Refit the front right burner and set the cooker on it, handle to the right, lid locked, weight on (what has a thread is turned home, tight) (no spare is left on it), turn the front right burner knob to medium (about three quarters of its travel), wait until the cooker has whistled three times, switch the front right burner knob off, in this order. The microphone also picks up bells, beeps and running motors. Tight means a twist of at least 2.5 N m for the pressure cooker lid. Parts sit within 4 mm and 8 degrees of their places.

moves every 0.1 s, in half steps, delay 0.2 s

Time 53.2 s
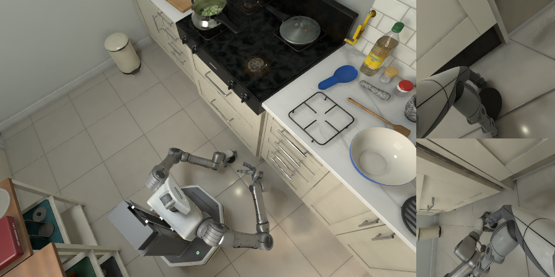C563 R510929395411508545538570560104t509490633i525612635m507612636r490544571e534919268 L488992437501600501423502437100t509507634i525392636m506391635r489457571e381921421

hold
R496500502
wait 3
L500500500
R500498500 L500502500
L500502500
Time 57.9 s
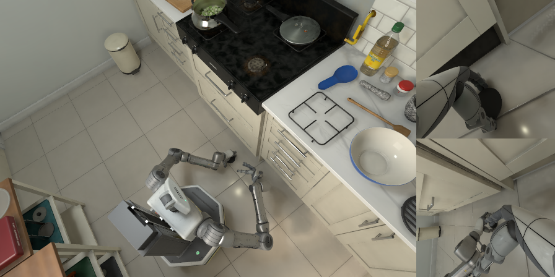C563 R509929396411509545538570560104t509490633i525612635m507612636r490544571e534919268 L488992437501600501423501437077t511497633i526406635m507402635r489457568e381921421

L500504500503500501500t501490500r500500497
Lt500490500i499505500r500500497
Lt500490500
hold
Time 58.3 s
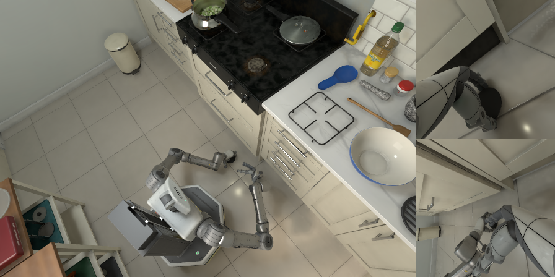C563 R509929396411509545538570560104t509490633i525612635m507612636r490544571e534919268 L488992436499600503422501437076t511496634i526406635m507403635r489456565e382921421

Lt500490500r500499498
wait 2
L498498501t500491500i500504500r500499500
L498492501t500492500m500502500r500500501
L500486500t500494500i500503500
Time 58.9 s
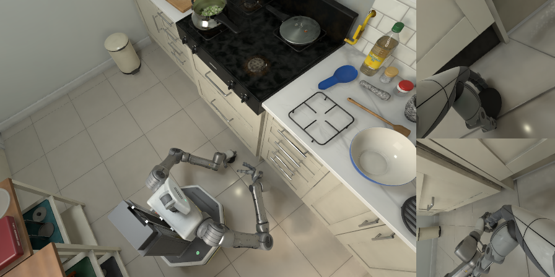C563 R509929396411509545538570560104t509490633i525612635m507612636r490544571e534919268 L488992436499600503422501437074t511495633i525406635m507403635r489455562e382921421

L500482500t500496500i500502500m500501500r500501502
L500480500i500498500m500502500r500501503
L500484500t499503500i500496500m500501500r500501506
Lm500500501r500501506
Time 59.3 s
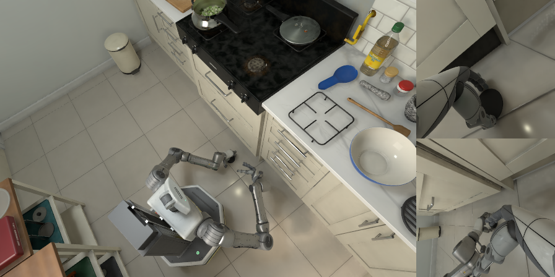C563 R509929396411509545538570560104t509490633i525612635m507612636r490544571e534919268 L488989436499600504422501437068t512490634i525408635m507405635r489456564e381920422

L502496499m500499500r500501505
hold
L500498500r500500501
Lt500502500i500498500m500502500
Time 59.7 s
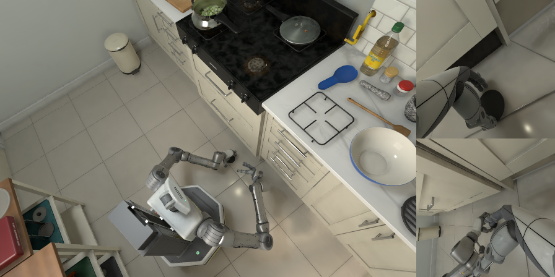C563 R509929396411509545538570560104t509490633i525612635m507612636r490544571e534919268 L488988437499600504422501437072t511493634i525405635m507404635r489457571e381920422

Lt499506501i497496501m499517494
Lt498508501i494489501m498537477
Lt499510500i494490500m499540459
Lt499505500i494490498m501527459
Lt499507499m501511474
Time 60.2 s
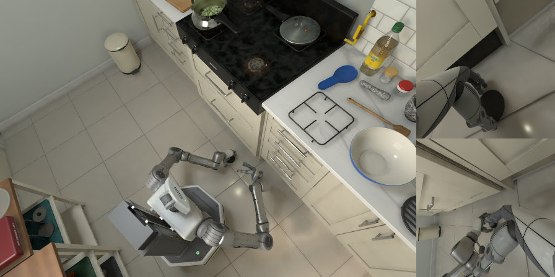C563 R509929396411509545538570560104t509490633i525612635m507612636r490544571e534919268 L488988437499600504422501437069t510500635i521395636m505435619r489457571e381920422

Lt499506499i498496499m501503490
Lm501501493
Lt500499500i500504501
L500496500497504499500t501494501i500507501
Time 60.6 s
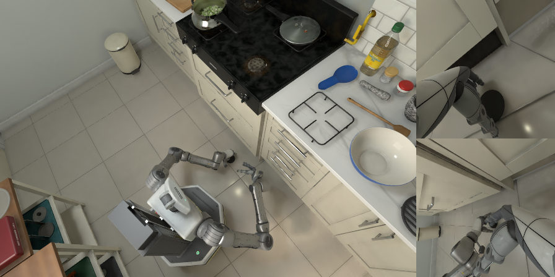C563 R509929396411509545538570560104t509490633i525612635m507612636r490544571e534919268 L488988437499600504422501437073t509509633i517388634m506453585r489457571e381920422

L498494501493508499500t501492500i499509500
L498494501495508498500t502490500i500506499
Lt502490500i500505499
Lt502490498i500505499
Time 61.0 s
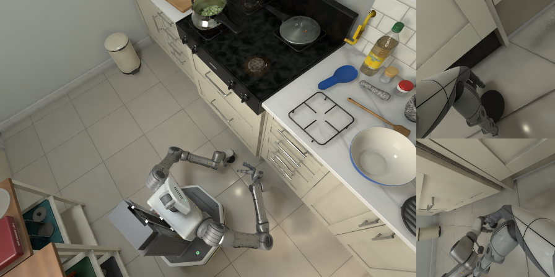C563 R509929396411509545538570560104t509490633i525612635m507612636r490544571e534919268 L487987437500600501420500440060t510502634i516399637m507453580r489457571e380919424

Lt502490494i500508496
Lt502490491i500510492
Lt502491490i500509490
Lt501496495i500506494
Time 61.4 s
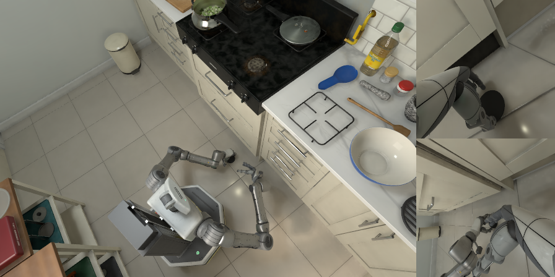C563 R509929396411509545538570560104t509490633i525612635m507612636r490544571e534919268 L487987436500600500420500440041t513488630i516409633m507453580r489457571e380918424

Lt501498498i500504496
Lt500499499i500504498
Lt500498499
Lt500498500
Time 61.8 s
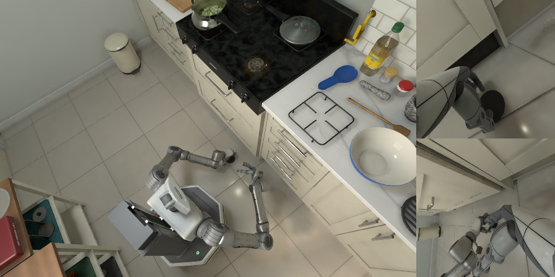C563 R509929396411509545538570560104t509490633i525612635m507612636r490544571e534919268 L487987437500600500420500440031t514482623i516418624m507453580r489457571e380918424

Lt500498502i501504499
Lt500501500i500499500
Lt500501500i500501500
Lt500499499i499498500
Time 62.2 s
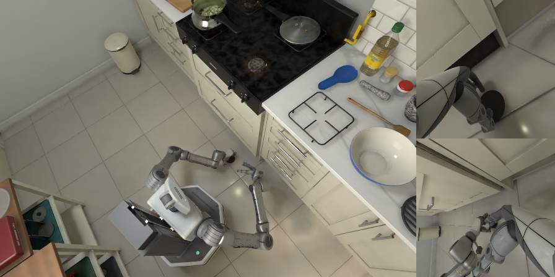C563 R509929396411509545538570560104t509490633i525612635m507612636r490544571e534919268 L487987437500600500420500440027t515480623i517421623m507453580r489457571e380918424

L499498503499510498500i500499500
L497498503498520496500
L495498504498528496500
L494498505499534494500
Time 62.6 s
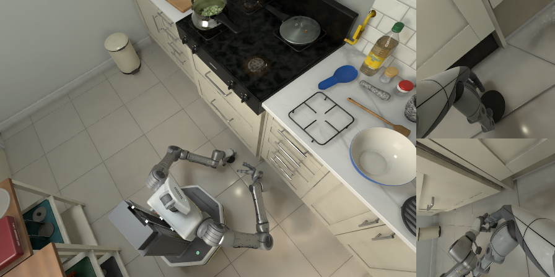C563 R509929396411509545538570560104t509490633i525612635m507612636r490544571e534919268 L487987437501600500416501447027t515480622i517419623m507453580r489457571e379917425

L494498505499538494500
L494498505499538494500
L494498505498536495500
L495498504498536495500
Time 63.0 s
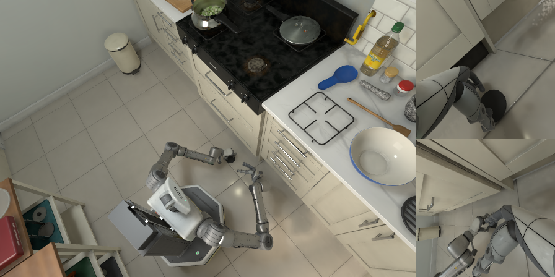C563 R509929396411509545538570560104t509490633i525612635m507612636r490544571e534919268 L486987438505600499404504471027t515479622i517419623m507453580r489457571e376910431

L495498504498538495500
L494498505498538495500
L494496505498538495500
L495498504498536495500
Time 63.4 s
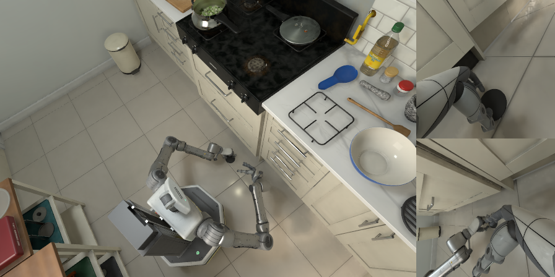C563 R509929396411509545538570560104t509490633i525612635m507612636r490544571e534919268 L485988438509600496400509503027t515479622i517419623m507453580r489457571e379898438

L494498507498536495500
L494498507500536496500e608396515
L492494512500536496500e602424498
L492496506498538496500e593454487
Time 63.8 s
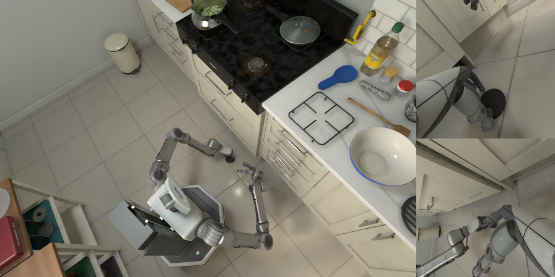C563 R509929396411509545538570560104t509490633i525612635m507612636r490544571e534919268 L484988440512599493404513526027t515479622i517419623m507453580r489457571e395878444

L494496507498538496500e564484482
L495498504498538496500e538512483
L495500502498538496500e523528483
L495500502498536496500e517538484
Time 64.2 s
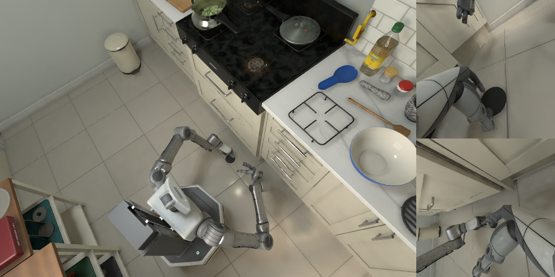C563 R509929396411509545538570560104t509490633i525612635m507612636r490544571e534919268 L483987441513599489416517552027t515479622i517419623m507453580r489457571e408873442

L495500504498536495500
L495502504499536494500e516548477
L496506502500530496500
L495510504499520498500e509550476
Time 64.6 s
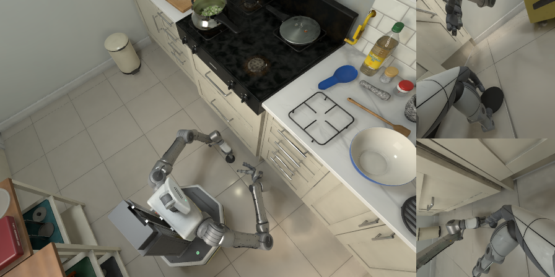C563 R509929396411509545538570560104t509490633i525612635m507612636r490544571e534919268 L482988442513598485436520575027t515479622i517419623m507453580r489457571e412881438

L498516501499510498500e507550477
L499522498e504548479
L499514498500500500500
hold
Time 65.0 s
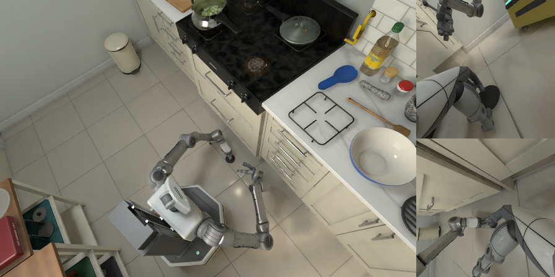C563 R509929396411509545538570560104t509490633i525612635m507612636r490544571e534919268 L482991442513598483442521579027t515479622i517419623m507453580r489457571e413890434

hold
L500498500
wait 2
L500500500
hold
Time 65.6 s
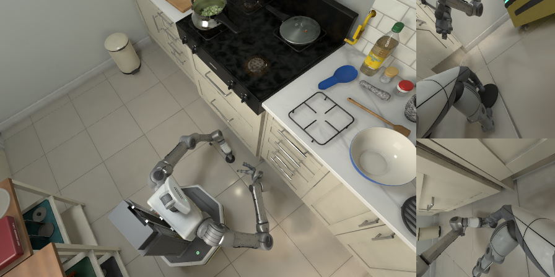C563 R509929396411509545538570560104t509490633i525612635m507612636r490544571e534919268 L482992442512598483442521579027t515479622i517419623m507453580r489457571e413891433

L499502498
hold
L499502498
hold
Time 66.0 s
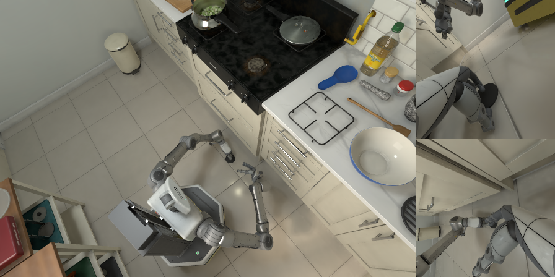C563 R509929396411509545538570560104t509490633i525612635m507612636r490544571e534919268 L482993442512598483442521579027t515479622i517419623m507453580r489457571e413892433

hold
L498498501
hold
hold
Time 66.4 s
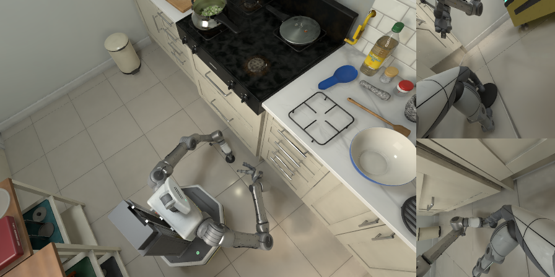C563 R509929396411509545538570560104t509490633i525612635m507612636r490544571e534919268 L482993442513598483442521579027t515479622i517419623m507453580r489457571e414892432

L500500500
L500502500
hold
hold
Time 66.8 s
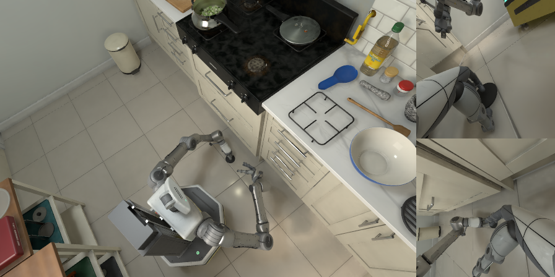C563 R509929396411509545538570560104t509490633i525612635m507612636r490544571e534919268 L482993442513598483442521579027t515479622i517419623m507453580r489457571e414893432

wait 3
Rm500499500
Ri498500500m499485499
Ri494500500m498453484 Lt500501501
Ri492500499m499441458
Rm501458450
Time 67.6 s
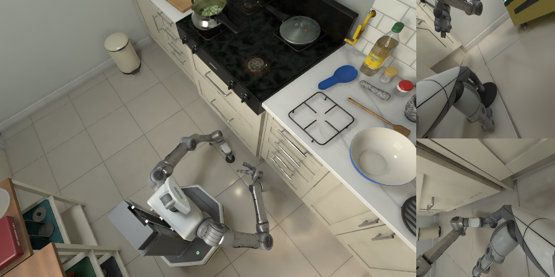C563 R509929396411509545538570560095t509490633i523612635m506590633r490544571e534919268 L482993443512598484442521579027t515479622i517419623m507453580r489457571e414893432

Rm501484464
hold
hold
hold
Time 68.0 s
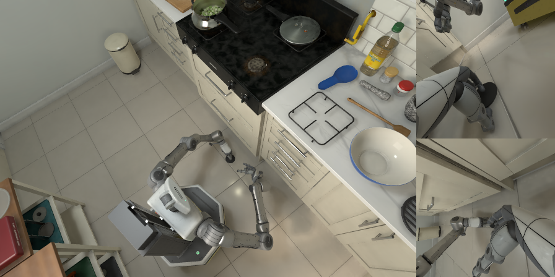C563 R509929396411509545538570560074t509490633i517612634m506548583r490544571e534919268 L482993443512598484442521579027t515479622i517419623m507453580r489457571e414893432

hold
hold
R497514508500500489500t500504501i499493502 L499496498500498500500t500500501i500501500e491508500
R496532515498500477500t501507501i499490502 L499494498499496498500t501496500i501505500
R496540520498502472500t502509501i500488501 L499494498499492498500i500505500
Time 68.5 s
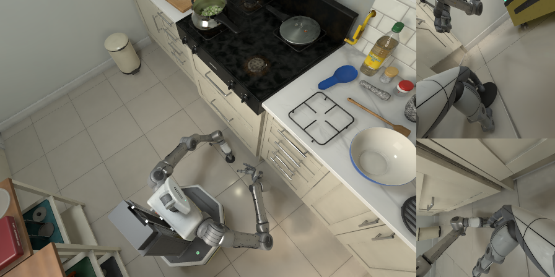C563 R509931396412511545540569560072t509491633i517611634m506547581r490544571e534919269 L482993442512598484441520578027t515479623i517419623m507453580r489457571e413893432

R494544520498502470500t501510500i500489500 L500494500500490500500t501495499i500505500
R492546521499502468500t502510500i500490500 L500496500499490498500t501495500i500505500e484504507
R492546521499502468500t502509500i500490500 L499498503499492498500
R493544523499502468500t502509500i500490500 L498498501500492500500t499500500i500501500e482510504
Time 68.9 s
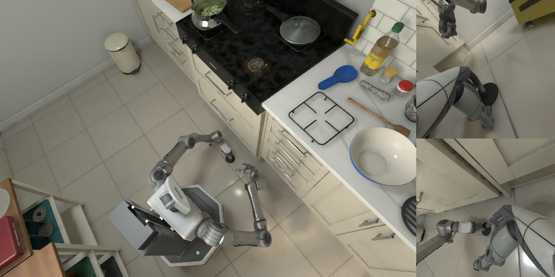C563 R508941401417531546555559559051t511503634i516595636m506547581r490544571e531922273 L482993443514598484436521574018t516473622i517426623m507453580r489457571e409892435

R493544523499502468500t502510500i500490500 L498496501500490500500t500495499i501506499m500500499r500500499
R492546521497502469500t502510500i500490500 L498498501499490498500t500499500i500501500m499500500r500499500
R492546521497502469500t502509500i500489500 L500498500499490498500t500496499i500503499m499500500
R492546521499502468500t501508500i500489500 L498498501499490498500t500500501i500498501m500500501r500500501
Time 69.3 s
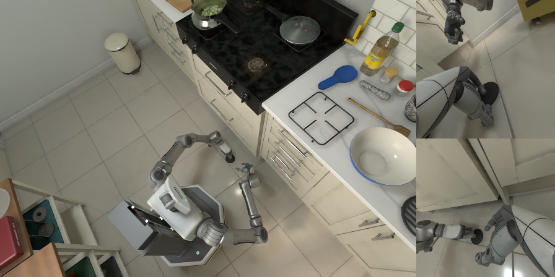C563 R507954406428553545569544558031t513517634i516581636m506547581r490544571e526927279 L482993443516598485431522569012t516470622i518430623m506453580r489456571e405892436

R492546521499502468500t501507500i500489500 L498498501499490498500
R490548522499502468500t501508500i500493499 L498500501500492500500
R490548522499502468500t501510500i500494499 L499498503500492500500
R490548522499502468500t502510500i500496500 L500498500500490500500
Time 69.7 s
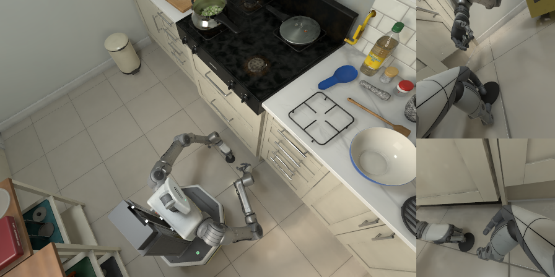C563 R506964410442567545577529557017t514525634i517569636m506547581r490544571e519932284 L481993443517597486427522564012t516470623i518429624m507453580r489456572e402891437

R488548523497500469500t500508498i501488497m500500498r500500499e465518529 L500498500499490498500
R485550526499500474500t500499500i499500500m500500499r500500501e463516530 L500498500499490498500
R482548528500502480500t500500501i500502501r500500501e458518530 L499498503500490500500
R478544525499502487500t500506499i500496499r499500500e460516529 L498498501500490500500
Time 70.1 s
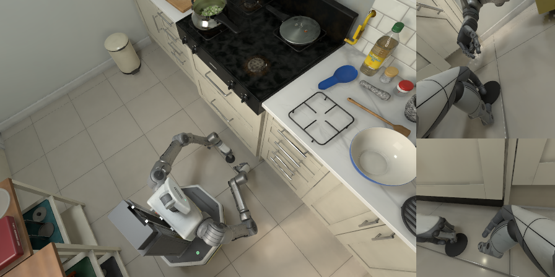C563 R504975416458579544582511557003t516534633i517561634m506547579r490544571e511936290 L482993444519597486422523559013t516470623i518429624m507453580r489456572e399891439

R478536523t502522493i504480492m500500497r500500497e466512526 L498498501499490498500
R479532522501500497500t500501500i500502500m500500501r500499500e471508524 L500498500499492498500
R479530522i498510503m500500501r500500501e471506524 L498498501500492500500
R479528522e472506526 L500498500500490500500
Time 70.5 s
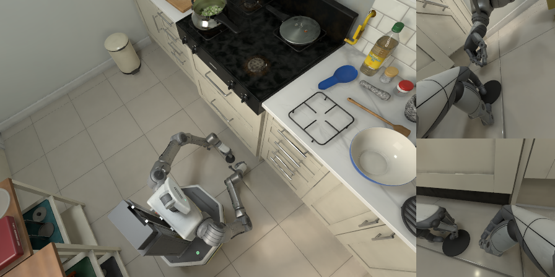C563 R500984421463582544582507556000t517542632i519556632m506547578r489543570e504939296 L482993444520597487419524553013t516470623i518429624m507453580r489456572e397891439

R479526521e474506525 L501498502500490500500
R488516512 L500500500500492500500
L498498501499492498500
L498496501499494498500
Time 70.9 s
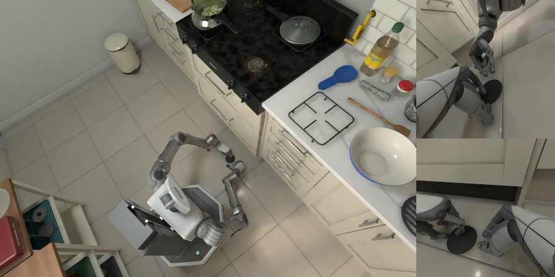C563 R496990425463582544582506556004t516536634i517565635m506547580r489543571e499940301 L482993444520597488415524547013t516470623i518429624m507453580r489456572e394891440

hold
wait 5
R503498501
hold
hold
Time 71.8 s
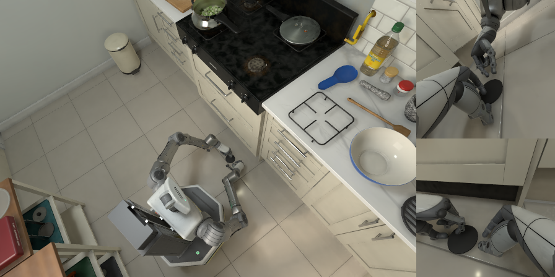C563 R496989425464582544582506556004t516536634i517565635m506547580r489543571e499940301 L481993444522597488414524545013t516470623i518429624m507453580r489456572e392891440

hold
R498500501502498499500 L504500498
R499502503501496497500 L506502499
R499504503503496497500
R498502505504496498500
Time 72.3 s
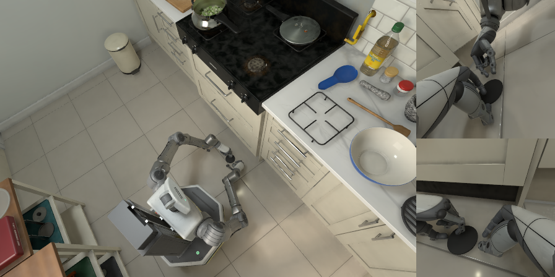C563 R496990426463582544582506557004t516536634i517565635m506547580r489543571e499940301 L482993444522597488414525545013t516470623i518429624m507453580r489456572e393892440

R497504503504494498500
R497502503503494497500
R497502503503496497500
R498502505501496497500
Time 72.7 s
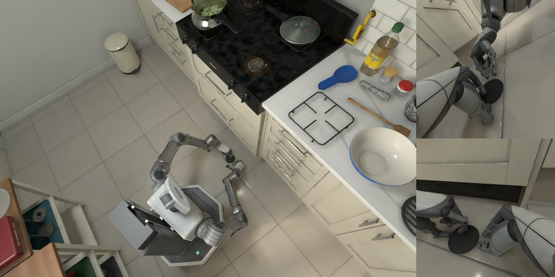C563 R496991426463582544580503560004t516536634i517565635m506547580r489543571e499940301 L482994444522597488414524545013t516470623i518429624m507453580r489456572e393892440

R498504505501494497500
R497502503504494498500
R497504503504496498500
R497506503503496497500
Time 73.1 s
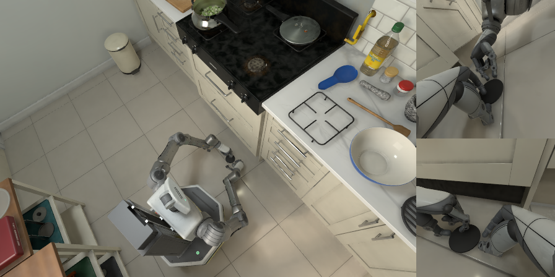C563 R495992428464582544577500563004t516536634i517565635m506547580r489543571e500939302 L482993444522597488414524545013t516470623i518429624m507453580r489456572e393892440

hold
hold
R498508501500500500500t500499500
hold
